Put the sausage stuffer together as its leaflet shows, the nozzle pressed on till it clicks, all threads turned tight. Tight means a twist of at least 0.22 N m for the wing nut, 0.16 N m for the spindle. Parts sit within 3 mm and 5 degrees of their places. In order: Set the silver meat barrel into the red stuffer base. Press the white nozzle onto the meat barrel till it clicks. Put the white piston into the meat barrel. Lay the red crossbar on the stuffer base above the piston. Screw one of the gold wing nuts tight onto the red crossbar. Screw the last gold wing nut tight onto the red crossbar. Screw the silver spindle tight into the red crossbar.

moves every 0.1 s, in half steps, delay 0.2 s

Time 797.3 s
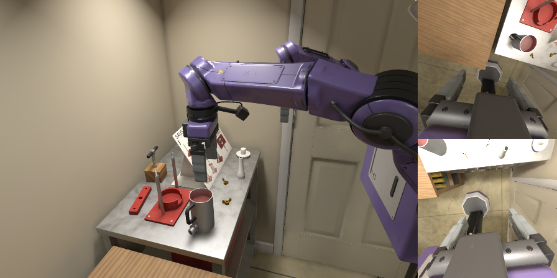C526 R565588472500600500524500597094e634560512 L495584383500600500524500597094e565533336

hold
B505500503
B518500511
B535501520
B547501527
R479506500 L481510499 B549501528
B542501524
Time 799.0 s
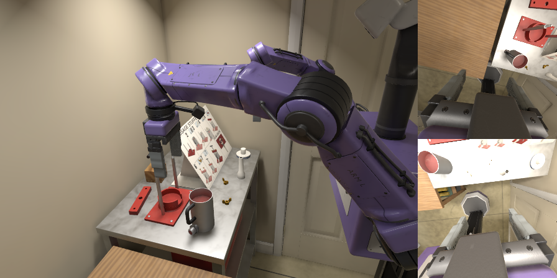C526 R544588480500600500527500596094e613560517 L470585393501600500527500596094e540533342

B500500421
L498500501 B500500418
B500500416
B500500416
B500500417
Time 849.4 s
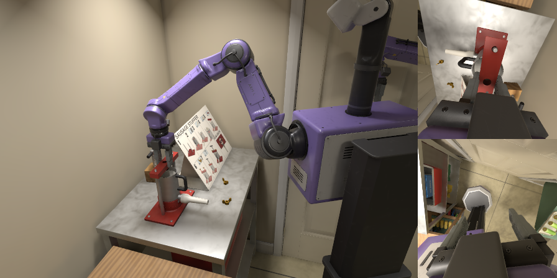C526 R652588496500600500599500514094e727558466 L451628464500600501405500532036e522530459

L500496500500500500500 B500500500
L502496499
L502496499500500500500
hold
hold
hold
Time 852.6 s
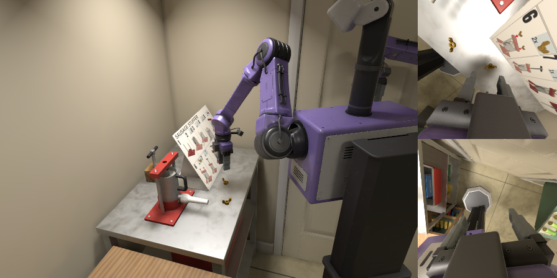C526 R652588496500600500599500514094e727558466 L511655497499600499470501595048e551531467

hold
L514510507502506499500
hold
hold
hold
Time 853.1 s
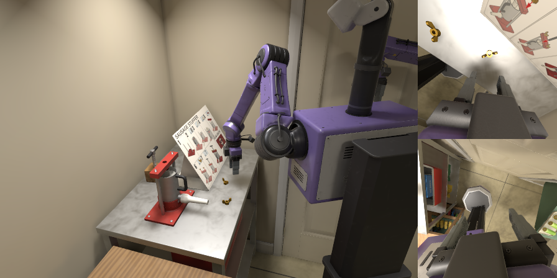C526 R652588496500600500599500514094e727558466 L521663501499600499483500599048e552536472

hold
hold
L497500500
L496502501
hold
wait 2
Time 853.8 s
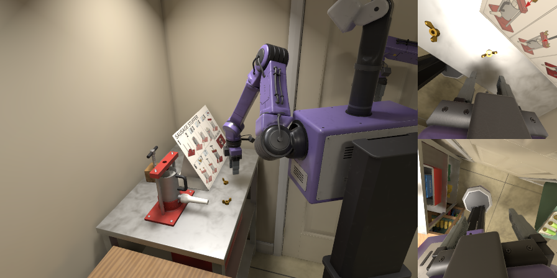C526 R652588496500600500599500514094e727558466 L521663502500600500484500599048e552536472

hold
B498500502
B491500514
B478499532
R498498494 L498498494 B467499549
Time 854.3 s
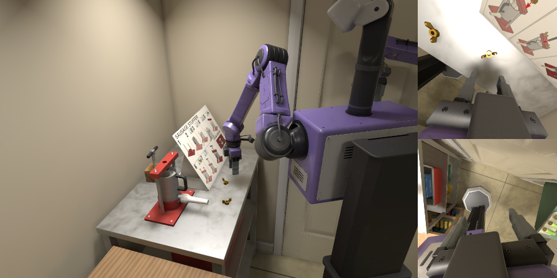C526 R652588496500600500599500515094e727558466 L520664501500600500483500599048e551536472

R496496488 B461498554
B462499552
L501498497 B470499542
B483500523
L502502511
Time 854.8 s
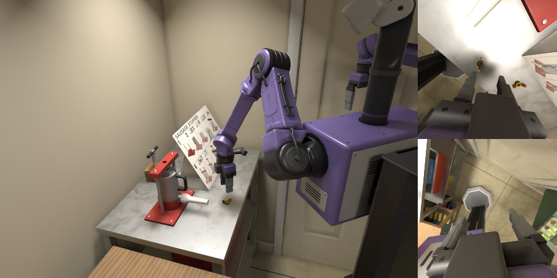C526 R640587484500600501595500532094e720557470 L510663466500600500466500594048e546536447

R501504513
L499502507
hold
hold
hold
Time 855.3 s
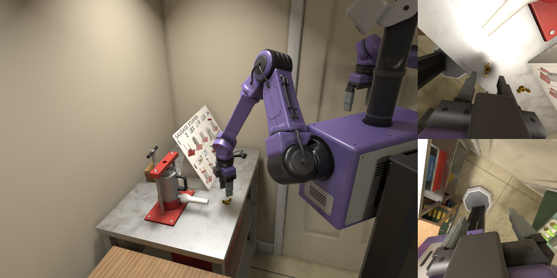C526 R640588485500600500594500534094e719558470 L509664463500600499464500593048e546536440

hold
hold
hold
hold
hold
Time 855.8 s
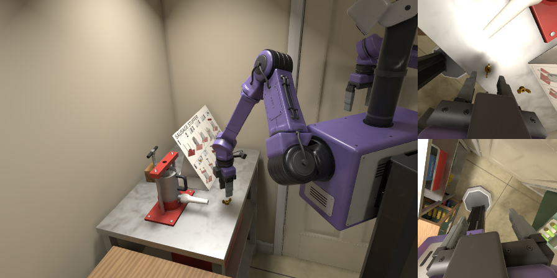C526 R639588484500600500594500534094e719558470 L509664463500600500464500593048e546536440

hold
hold
L501500502
hold
L501498502
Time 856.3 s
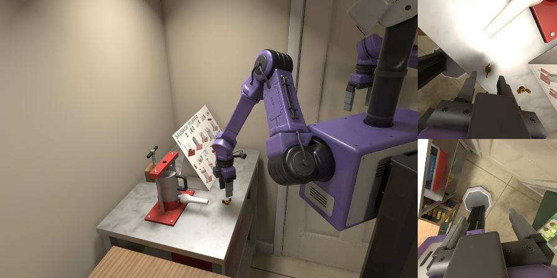C526 R639588484500600500594500534094e718558470 L509664463500600500464500593048e546536440

L501498502
hold
L501500502
hold
hold
